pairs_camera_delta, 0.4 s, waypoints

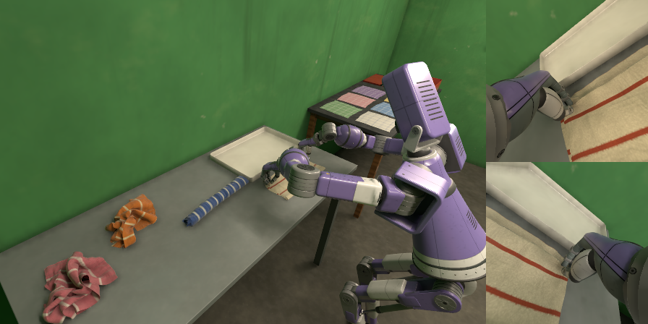R 327 -22 1567, -4 83 55, -76 -39 52, 0, tips 15 44 122, 21 57 124, 5 55 124, -13 53 122. L 134 91 1380, -5 83 56, 75 40 -52, 0, tips 16 -42 123, 21 -57 125, 4 -56 125, -12 -51 122. Base. Camera 1702, 5 -83 -56

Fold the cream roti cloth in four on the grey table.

R: position x=+1 y=-3 z=-2 rotation rx=+1.0 ry=-0.5 rz=+0.9 thumb thumb_x=+1 thumb_y=+8 thumb_z=-3 index index_x=-1 index_y=-8 index_z=-3 middle middle_x=+0 middle_y=-2 middle_z=-1 ring ring_x=+0 ring_y=+2 ring_z=+0 | L: position x=+1 y=-2 z=-2 rotation rx=+1.0 ry=-0.6 rz=+0.9 thumb thumb_x=+1 thumb_y=-12 thumb_z=-4 index index_x=+0 index_y=+9 index_z=-3 middle middle_x=+0 middle_y=+3 middle_z=-2 ring ring_x=+0 ring_y=+0 ring_z=+0 | base forward=+0 left=+0 turn_left=+0.0
